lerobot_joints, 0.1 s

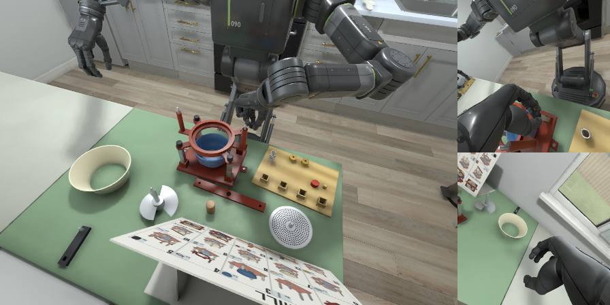R joints 122 88 -111 125 71 -66 41, 413 -374 231, 0 0 -100, 100 -1 0, 34, tips 15 22 124, 24 71 125, 7 71 125, -10 40 66, -22 39 60. L joints 75 39 -70 94 112 -91 -77, 403 122 155, 0 1 -100, 67 74 0, 9, tips 15 -34 125, 24 -57 126, 6 -59 125, -10 -43 56, -22 -42 51. Torso joints 271. Base. Camera 866 191 562, -62 -19 -76, -32 95 3
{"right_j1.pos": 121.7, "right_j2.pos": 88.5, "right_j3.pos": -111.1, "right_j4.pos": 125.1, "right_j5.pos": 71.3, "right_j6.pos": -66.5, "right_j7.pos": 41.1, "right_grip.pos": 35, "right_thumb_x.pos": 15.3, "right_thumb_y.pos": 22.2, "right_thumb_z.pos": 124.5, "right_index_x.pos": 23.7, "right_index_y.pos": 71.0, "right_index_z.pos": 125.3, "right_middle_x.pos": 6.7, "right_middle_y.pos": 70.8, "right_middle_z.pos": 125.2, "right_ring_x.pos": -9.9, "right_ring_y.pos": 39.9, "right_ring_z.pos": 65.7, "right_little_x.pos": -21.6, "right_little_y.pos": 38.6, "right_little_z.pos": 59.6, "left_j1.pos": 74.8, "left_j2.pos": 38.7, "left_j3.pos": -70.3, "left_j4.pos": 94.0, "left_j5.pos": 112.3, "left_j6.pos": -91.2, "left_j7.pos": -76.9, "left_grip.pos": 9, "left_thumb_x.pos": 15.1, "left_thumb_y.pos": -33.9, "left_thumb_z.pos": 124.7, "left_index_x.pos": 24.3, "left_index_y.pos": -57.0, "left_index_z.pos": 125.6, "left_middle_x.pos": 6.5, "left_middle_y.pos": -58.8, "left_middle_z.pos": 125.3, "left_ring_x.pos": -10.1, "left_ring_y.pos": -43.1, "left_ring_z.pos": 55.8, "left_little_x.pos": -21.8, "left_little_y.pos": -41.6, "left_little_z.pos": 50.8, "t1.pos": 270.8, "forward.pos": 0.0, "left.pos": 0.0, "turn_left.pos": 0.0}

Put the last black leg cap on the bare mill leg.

{"right_j1.pos": 121.8, "right_j2.pos": 88.5, "right_j3.pos": -111.1, "right_j4.pos": 125.2, "right_j5.pos": 71.3, "right_j6.pos": -66.5, "right_j7.pos": 41.2, "right_grip.pos": 35, "right_thumb_x.pos": 15.5, "right_thumb_y.pos": 22.2, "right_thumb_z.pos": 124.4, "right_index_x.pos": 23.8, "right_index_y.pos": 70.9, "right_index_z.pos": 125.2, "right_middle_x.pos": 6.7, "right_middle_y.pos": 70.9, "right_middle_z.pos": 125.2, "right_ring_x.pos": -10.0, "right_ring_y.pos": 39.9, "right_ring_z.pos": 65.6, "right_little_x.pos": -21.1, "right_little_y.pos": 39.1, "right_little_z.pos": 59.3, "left_j1.pos": 74.4, "left_j2.pos": 33.8, "left_j3.pos": -71.1, "left_j4.pos": 91.0, "left_j5.pos": 110.9, "left_j6.pos": -91.3, "left_j7.pos": -78.3, "left_grip.pos": 0, "left_thumb_x.pos": 16.3, "left_thumb_y.pos": -46.1, "left_thumb_z.pos": 120.8, "left_index_x.pos": 23.0, "left_index_y.pos": -51.6, "left_index_z.pos": 123.7, "left_middle_x.pos": 6.2, "left_middle_y.pos": -54.6, "left_middle_z.pos": 123.6, "left_ring_x.pos": -10.2, "left_ring_y.pos": -43.3, "left_ring_z.pos": 55.6, "left_little_x.pos": -21.1, "left_little_y.pos": -40.8, "left_little_z.pos": 51.3, "t1.pos": 270.9, "forward.pos": 0.1, "left.pos": 0.0, "turn_left.pos": 0.0}
